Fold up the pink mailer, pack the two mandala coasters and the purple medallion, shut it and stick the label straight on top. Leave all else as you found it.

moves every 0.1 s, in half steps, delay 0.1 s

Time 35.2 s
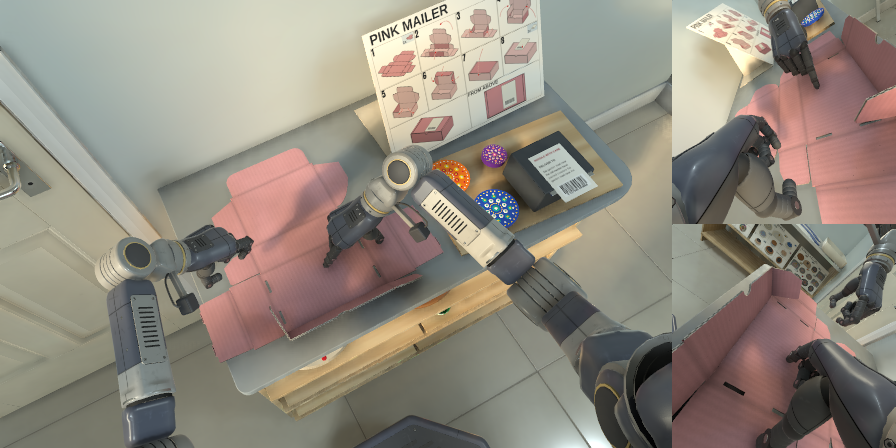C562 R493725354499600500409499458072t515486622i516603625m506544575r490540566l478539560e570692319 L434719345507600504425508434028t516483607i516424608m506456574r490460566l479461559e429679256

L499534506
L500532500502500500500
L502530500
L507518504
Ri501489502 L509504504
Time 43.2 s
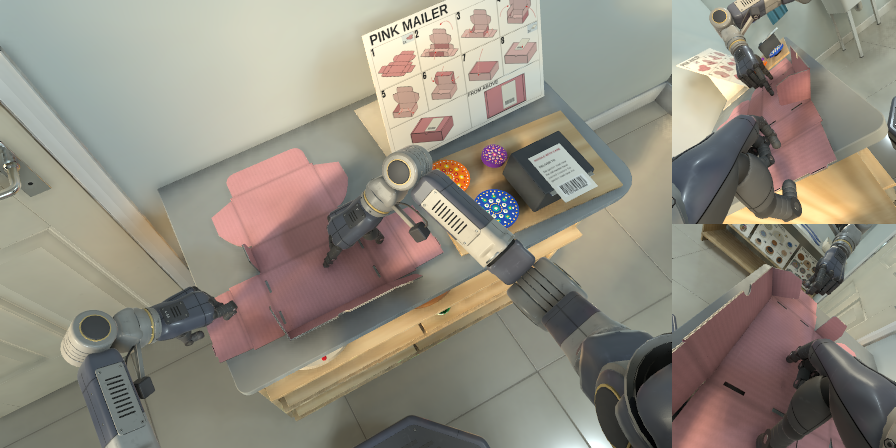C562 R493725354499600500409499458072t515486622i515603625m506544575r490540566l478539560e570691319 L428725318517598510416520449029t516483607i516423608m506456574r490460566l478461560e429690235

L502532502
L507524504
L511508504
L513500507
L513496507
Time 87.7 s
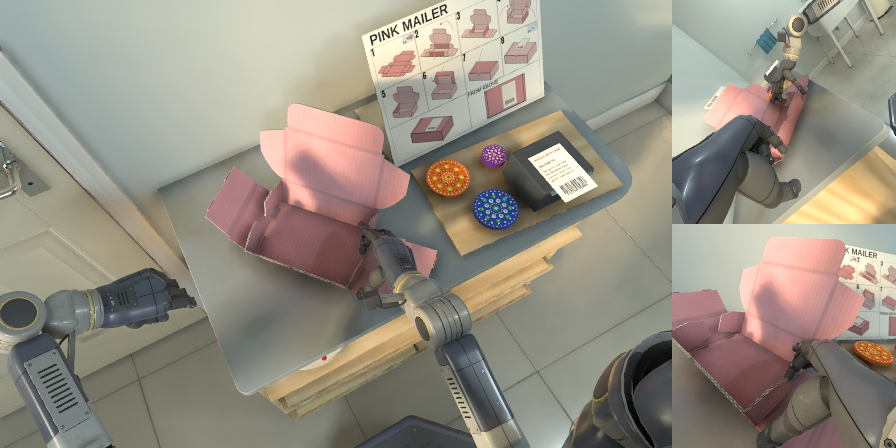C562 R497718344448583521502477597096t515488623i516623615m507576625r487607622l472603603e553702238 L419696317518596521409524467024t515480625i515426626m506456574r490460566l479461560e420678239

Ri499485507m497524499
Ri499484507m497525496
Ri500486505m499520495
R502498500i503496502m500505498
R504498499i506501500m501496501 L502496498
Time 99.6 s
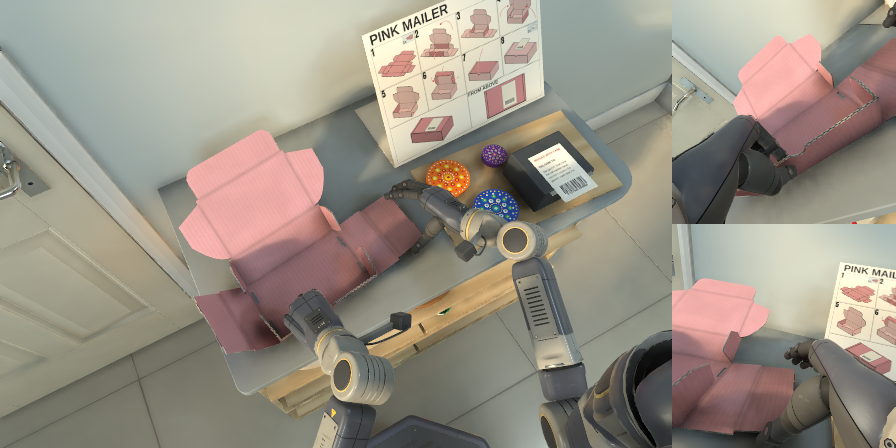C562 R519717366438578507461462584096t515488623i521606624m503607625r488607622l472603603e578710269 L476717320484597521556526421000t517462624i517450625m506455563r490457556l478458551e471710223

R500442490 Lt500502500i500498500
R495436495 Lt501503500i500497500
R490436498498498500500e542492545 L500494498t501504500i500497500
R477450502494492499500e556484568 L506470491t499511500i498486500m500500502r500502504l501502503
R464466505489486496500 L513446488500504500500t498517500i498479500m500501507r500501504l500501503
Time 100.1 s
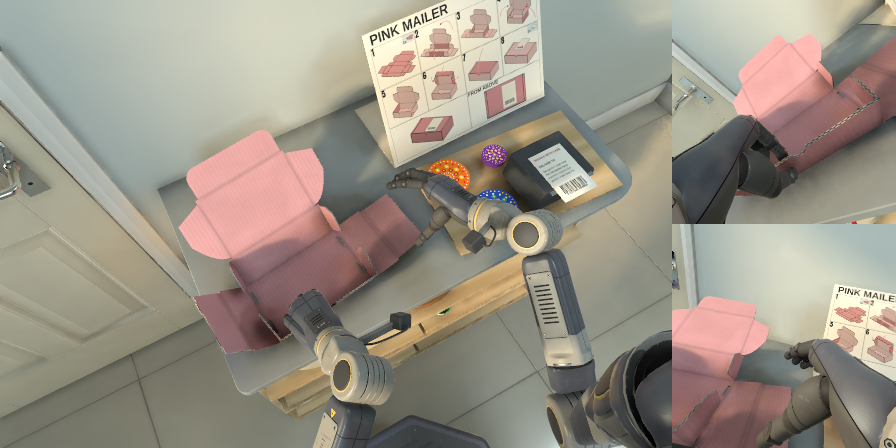C562 R519702364438578506460462584096t515488623i521606624m503607625r488607622l472603603e583709275 L476717320485597521556526421000t517466624i517447625m506455563r490457556l478458551e471710223

R449486510483482495500 L511446496496518499500t499523500i499474500m500501505r500502507l500501504
R442502515479478494500 L503460507492534500500t499524500i499474500r500500504l500501502e471492525
R438510514477476493500 L495476513492550500500t500515500i500483500m500500505r500500503l500500502e476494507
R436512514479476494500 L491488516492560500500r500500502l500500502e478496500
R436512514479478494500 L490494518492564500500t500501500m500500504r500500502
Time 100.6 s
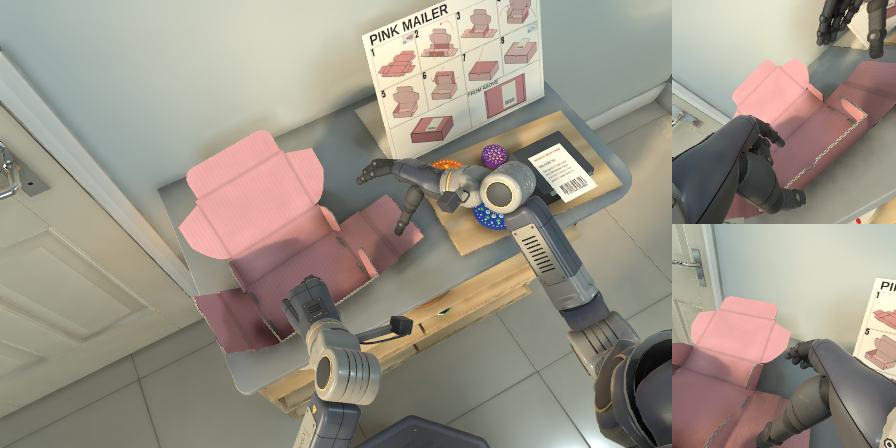C562 R506699367444581481444479580096t515488623i521606624m503607625r488607622l472603603e593699302 L478706320489598519535522409047t515496625i515412626m506456570r490459563l478460556e464709230

R438512514481478494500 L489496522490564500500m500500502r500500502l500500502
R447512512483482495500 L489500524489564502500
R460508508486486497500 L489500524490564500500r500501501l501500501
R479502504 L491498523490564500500
R494500499500498500500 L491498523492564500500l501501501
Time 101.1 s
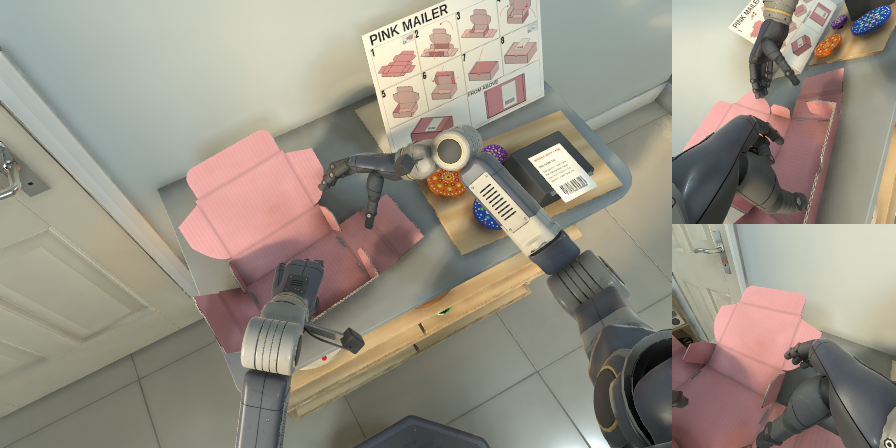C562 R490703370454578457428497570096t515488623i521606624m503607625r488607622l472603603e585688321 L475705327498599513475512404049t515497625i515410626m506456574r490459566l478460558e452704236

L494500521492564500500
L494506521490562500500
L491522525490554500500
L493542527491542502500
L496566522495522503500e498488518
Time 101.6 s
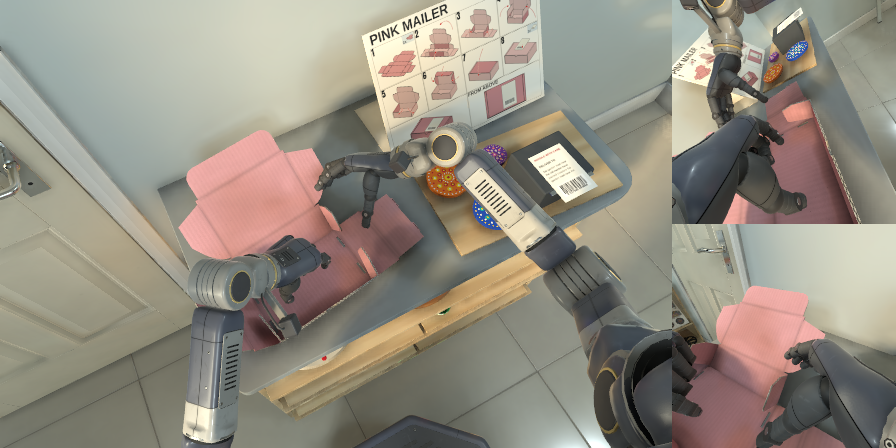C562 R490703370455578456428497569096t515488623i521606624m503607625r488607622l472603603e584688321 L473708333502600503426503433049t515497625i515410626m506456574r490460566l479461559e439692249

L497576514497506504500
L499552504
hold
L500500498
R500498498
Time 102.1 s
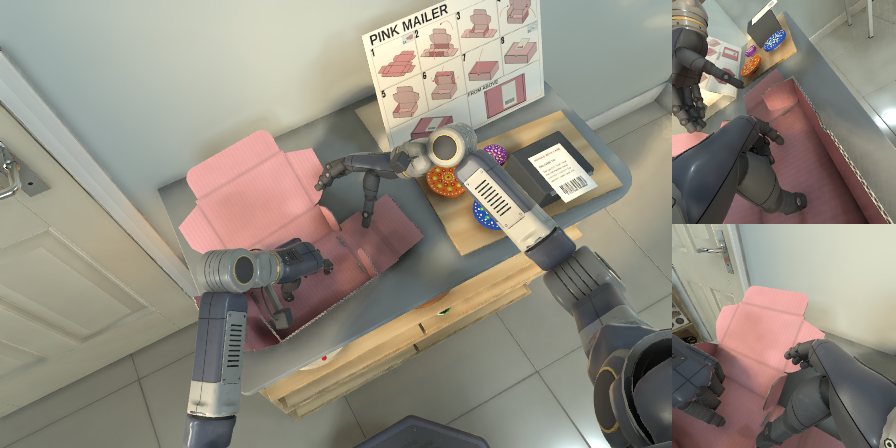C562 R490703370455578457428497569096t515488623i521606624m503607625r488607622l472603603e585688321 L472722337500600500420500440049t515497625i515410626m506456574r490460566l479461559e440692251

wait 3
R501496496
hold
R500498498
hold
hold
L500506498t500502500i500498500
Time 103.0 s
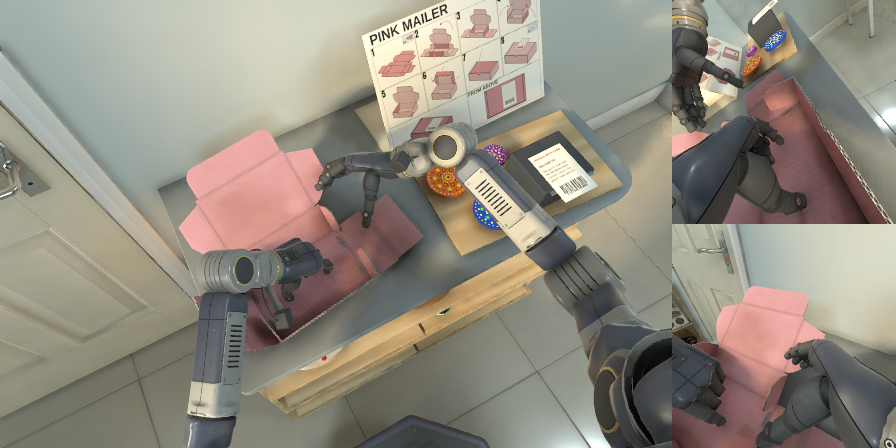C562 R490703370455578456428497569096t515488623i521606624m503607625r488607622l472603603e585688321 L472722337500600500420500440049t515497625i515410626m506456574r490460566l479461559e440692251

L500514498
L500518498
L498518498
L498518498
L498522498
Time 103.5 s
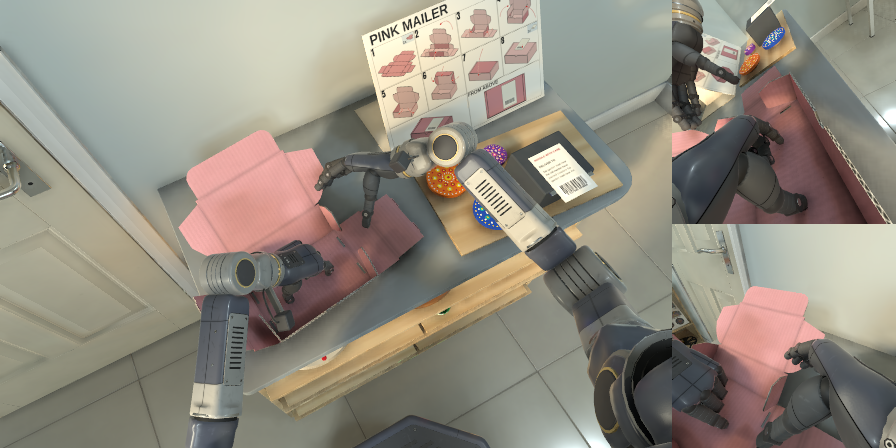C562 R490702369455578457428497569096t515488623i521606624m503607625r488607622l472603603e585688321 L472724337500600500420500440051t515499625i515408626m506456574r490460566l479461559e441693250

L498528498
L498534498
Li500498500
hold
Lt499498500
